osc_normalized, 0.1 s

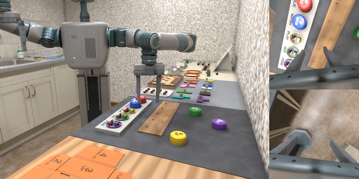R 441 -279 316, 0 0 -100, 0 -100 0, 128. L 560 382 95, -1 -1 -100, -8 100 -1, 73. Base. Camera 1416 322 387, -96 0 -27, 0 100 0

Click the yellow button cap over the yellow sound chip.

[0.000, 0.000, 0.000, 0.000, 0.000, 0.000, -1.00, 0.147, 0.068, -0.007, 0.000, 0.000, 0.000, -0.14, 0.000, 0.000, 0.000]
